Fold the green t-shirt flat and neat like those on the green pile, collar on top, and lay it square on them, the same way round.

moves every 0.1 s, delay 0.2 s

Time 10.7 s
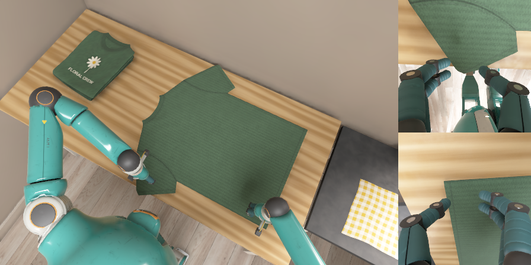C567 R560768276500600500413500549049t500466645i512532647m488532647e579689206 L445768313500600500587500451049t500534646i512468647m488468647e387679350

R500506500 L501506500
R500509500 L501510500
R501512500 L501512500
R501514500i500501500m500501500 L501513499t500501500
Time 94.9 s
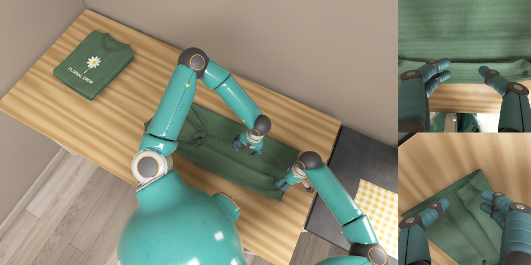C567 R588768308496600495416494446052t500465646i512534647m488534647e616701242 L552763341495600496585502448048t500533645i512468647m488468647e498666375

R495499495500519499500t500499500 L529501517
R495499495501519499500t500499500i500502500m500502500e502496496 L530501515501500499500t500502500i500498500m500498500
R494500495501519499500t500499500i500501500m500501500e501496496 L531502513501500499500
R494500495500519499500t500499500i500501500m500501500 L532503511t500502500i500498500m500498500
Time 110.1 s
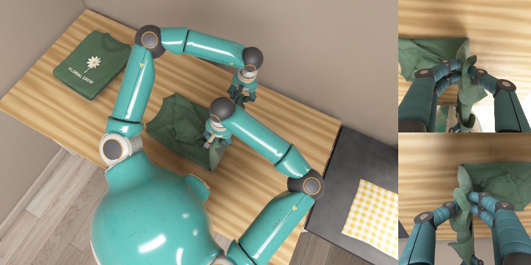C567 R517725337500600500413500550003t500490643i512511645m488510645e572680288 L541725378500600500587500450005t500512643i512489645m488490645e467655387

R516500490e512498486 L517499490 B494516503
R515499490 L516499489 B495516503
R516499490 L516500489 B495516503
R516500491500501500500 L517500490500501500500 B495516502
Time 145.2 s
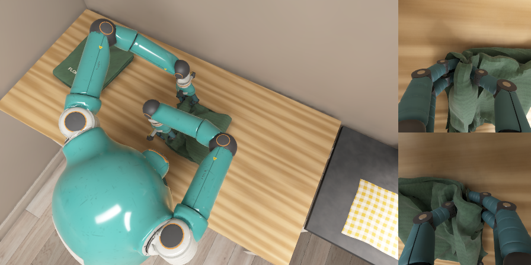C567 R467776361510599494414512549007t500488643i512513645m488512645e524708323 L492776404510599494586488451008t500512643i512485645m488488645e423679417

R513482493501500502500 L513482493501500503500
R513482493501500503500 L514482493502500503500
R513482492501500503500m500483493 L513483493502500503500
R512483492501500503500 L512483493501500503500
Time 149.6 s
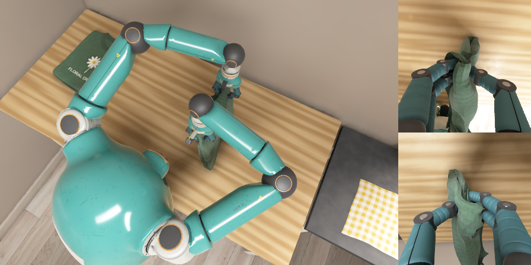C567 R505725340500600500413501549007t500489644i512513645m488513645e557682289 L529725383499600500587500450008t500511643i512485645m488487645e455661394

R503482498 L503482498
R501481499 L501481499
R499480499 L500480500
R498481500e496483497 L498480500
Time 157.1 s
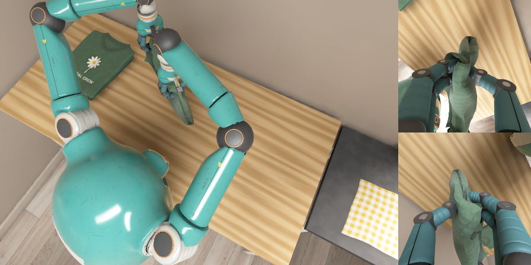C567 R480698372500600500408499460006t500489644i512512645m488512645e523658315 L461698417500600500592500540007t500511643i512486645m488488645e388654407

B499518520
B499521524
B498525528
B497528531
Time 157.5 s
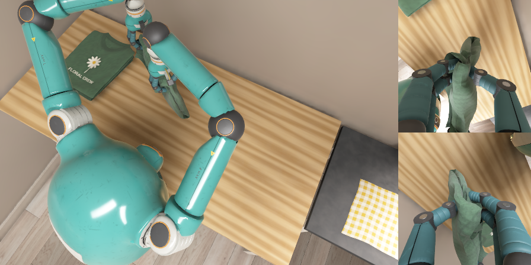C567 R470698380500600499411499455006t500489644i512512645m488512645e516658324 L448698424500600500589500545007t500511643i512486645m488488645e376654409

B497531534
B497533537
B497535540
B497536541
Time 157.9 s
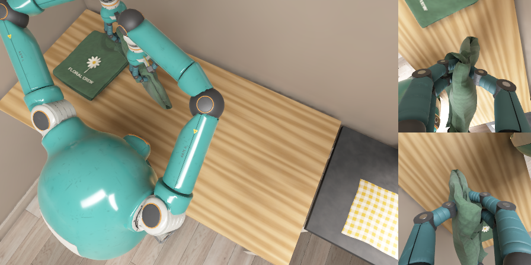C567 R451698391500600499416500446006t500489644i512512645m488512645e502658341 L424698433500600500584500554007t500511643i512486645m488488645e354654411

B497537542
B497538543
B496538543
B496538542
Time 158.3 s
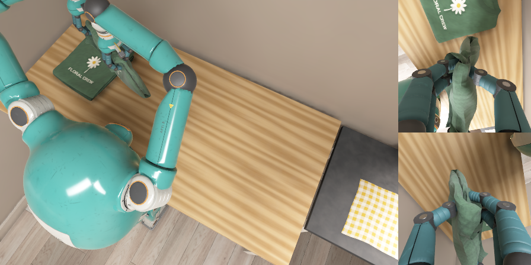C567 R425698403500600499423499436006t500489644i512512645m488512645e483658360 L394698441500600500577500564007t500511643i512486645m488488645e327654410

B497536540
L500499499 B497534539
B497533537
B497530534
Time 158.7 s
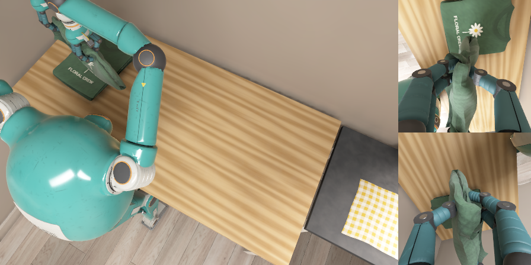C567 R399698411500600499432500427006t500489643i512512645m488512645e462658376 L363698445500600499568500573007t500511643i512486645m488488645e301654406

B498527531
B498524527
B499521523
B499517518
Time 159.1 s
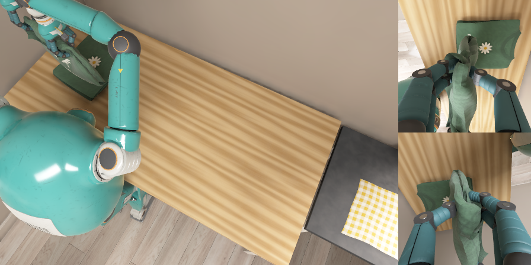C567 R378698415500600499439500421006t500489643i512512645m488511645e444658386 L339698445500600500561500579007t500511643i512486645m488488645e281654401

B499512514
B499508509
B500504505
hold
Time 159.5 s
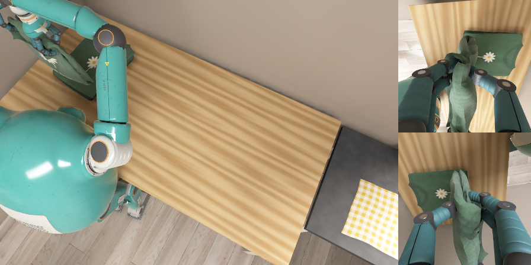C567 R368698417500600499442500418006t500489643i512512645m488511645e435658390 L328698445500600500557500582007t500511643i512486645m488488645e272654398

hold
hold
hold
hold
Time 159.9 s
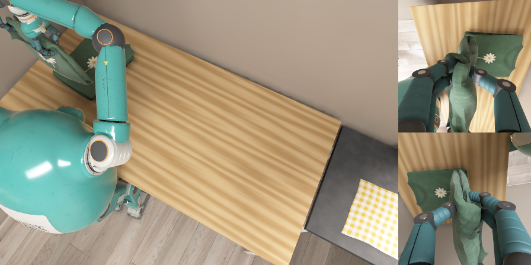C567 R368698417500600499443499418006t500489643i512512645m488511645e435658390 L328698445500600499557500582007t500511643i512486645m488488645e272654398

hold
hold
hold
hold
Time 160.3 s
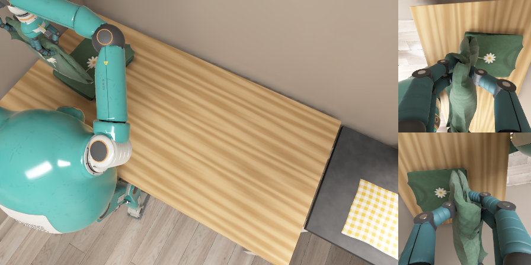C567 R368698417500600499443500418006t500489643i512512645m488511645e435658390 L328698445500600500557500582007t500511643i512486645m488488645e271654398

hold
hold
hold
hold
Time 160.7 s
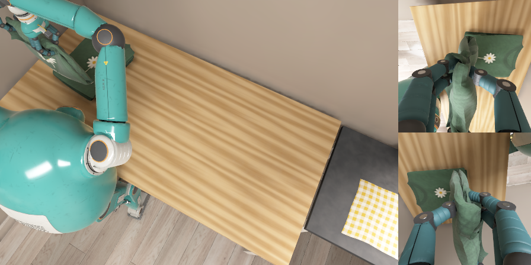C567 R368698417500600499443500418006t500489643i512512645m488511645e435658390 L328698445500600500557500582007t500511643i512486645m488488645e271654398

hold
hold
hold
hold
hold
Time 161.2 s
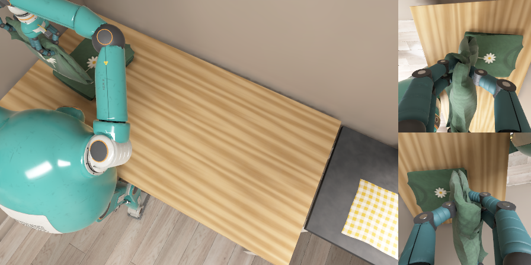C567 R368698417500600499443500418006t500489643i512512645m488511645e435658390 L328698445500600500557500582007t500511643i512486645m488488645e271654398

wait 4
R499507498 L499508499
R498515497 L498515498500500500500
R497519497 L497519497
R497518497 L497518497
R498518496500501500500 L498518497500501500500
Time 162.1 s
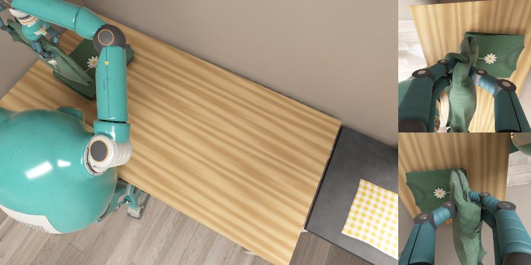C567 R367702416500600499443500418006t500489643i512512645m488511645e436661391 L327702444500600500557500582007t500511643i512486645m488488645e270656397

R498518496 L498518498
R497518496 L497518498
R497518497 L497518497
R497517496501500500500e502503501 L497518497
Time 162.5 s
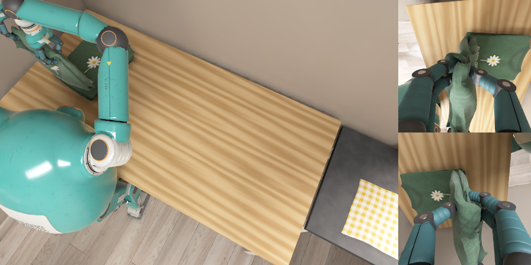C567 R366710414500600499442500419006t500489643i512512645m488511645e437665393 L326710443500600500558501581007t500511643i512486645m488488645e267659397

R498518496 L497518497500500500500
R499517498 L499518499
R501518500 L500518501500501500500
R503516504 L502516504
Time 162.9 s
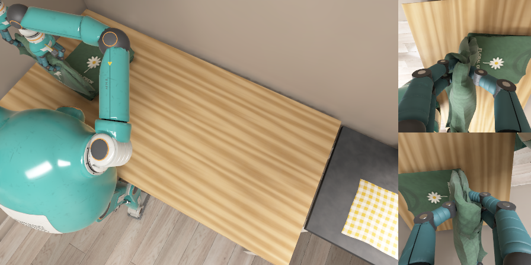C567 R365718413500600500442500419006t500489643i512512645m488511645e437667394 L325718442500600500558501581007t500511643i512486645m488488645e266661397

R505515507 L504515507e505499505
R506514510 L506514510501499500500e508497507
R508514511 L507514512
R509514512 L508514512
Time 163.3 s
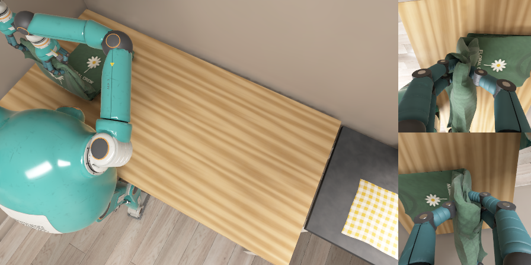C567 R366725415500600500442500419006t500489643i512512645m488511645e439672396 L326725444500600499559501581007t500511643i512486645m488488645e268661399

R509515513 L508514512
R508514512 L507514512
R508512511 L507513511
R505507507 L504507507
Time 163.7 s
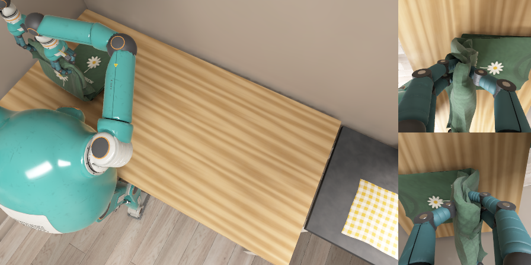C567 R370731420500600500441500419006t500489643i512512645m488511645e441676397 L330731449500600500559500581007t500511643i512486645m488488645e272662404

L501502502500499500500
hold
R499500499
L500500500
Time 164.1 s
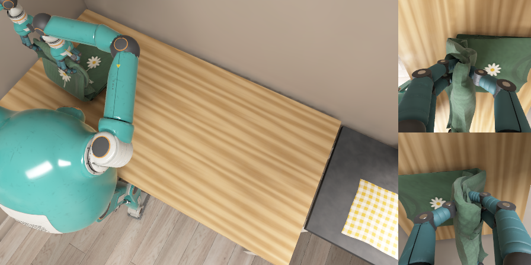C567 R372734423500600500441500419006t500489643i512512645m488511645e442677397 L331734452500600500558500581007t500511643i512486645m488488645e274662406

hold
hold
hold
hold
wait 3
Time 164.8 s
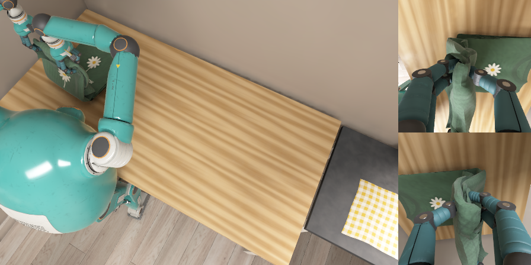C567 R372734423500600500441500419006t500489643i512512645m488511645e442677397 L331734452500600500558500581007t500511643i512486645m488488645e274662406

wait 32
R501500501 L500500501
R504504505 L503503506
R508507510 L507507511
R510509513 L509509514
R510509514e504503500 L509509514
R509509513 L508509514
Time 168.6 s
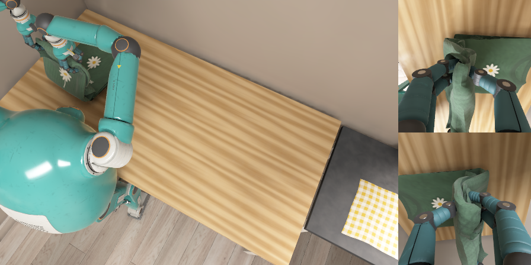C567 R374736426500600500441500419006t500489643i512512645m488511645e443679397 L334737455500600500558500581007t500511643i512486645m488488645e277663409

R509508513 L508509513
R509510512 L508509513
R509509512 L508509513
R509510512500499500500 L507509513
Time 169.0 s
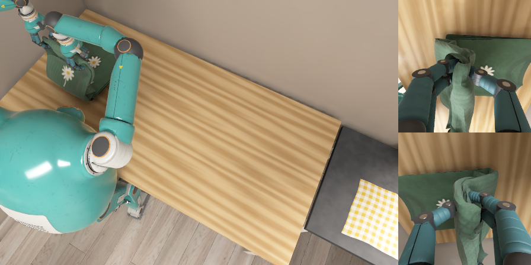C567 R378740432500600500441500419006t500489643i512512645m488511645e444681398 L338741461500600499558500581007t500511643i512486645m488488645e283664413

R508510512 L507510512
R507511511 L507511511
R507511510 L506511510
R507511510 L506511510
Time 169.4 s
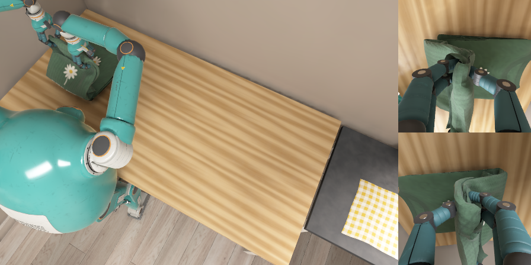C567 R382745437500600500442500419006t500489643i512512645m488511645e445685398 L341745466500600499558500581007t500511643i512486645m488488645e288666417

R508511511 L506511511501499500500
R508512511500499500500 L506511511e512504507
R507511511 L507511511e513504507
R507511510 L506511510
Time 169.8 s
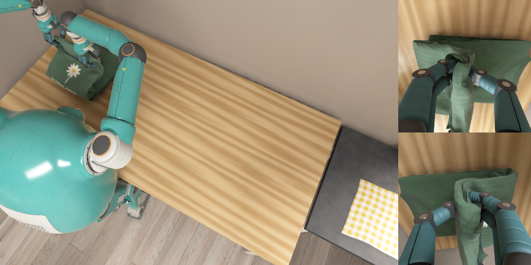C567 R385750442500600500442500418006t500489643i512512645m488511645e446688398 L344750471500600500558500582007t500511643i512486645m488488645e293669421

R508511510 L506511510500499500500
R508511510 L507511510
R508511511500499500500 L507511510
R507511511 L506511511
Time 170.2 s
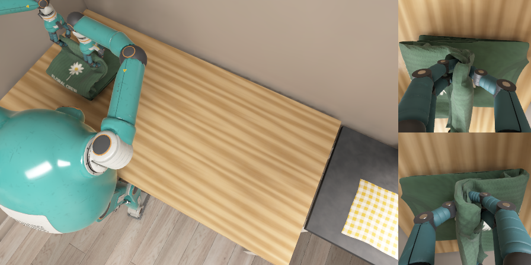C567 R388755446500600500442500418006t500489643i512512645m488511645e445691399 L347755475500600500557500582007t500511643i512486645m488488645e298672424

R507511511 L506511511
R507511510 L506511510
R508511510 L506511510
R508511511500499499500 L507511511500499500500
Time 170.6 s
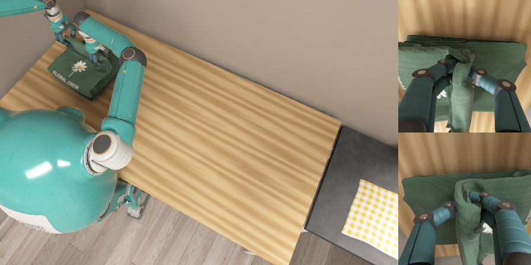C567 R391760451500600500443500418006t500489643i512512645m488511645e444695399 L350760479500600500557500582007t500511643i512486645m488488645e303676427

R508511511 L507511511
R507511511 L506511511
R507511510 L506510510501499500500
R505507506 L504506506
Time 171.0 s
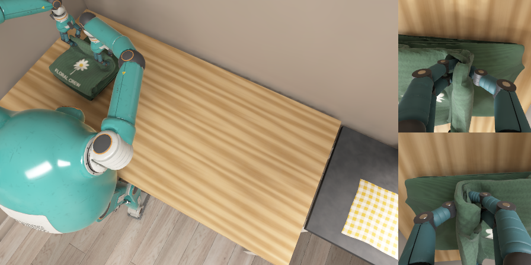C567 R394764456500600500444500417006t500489643i512512645m488511645e442698399 L353765484500600499557501582007t500511643i512486645m488488645e309681429

L501502502
hold
hold
hold
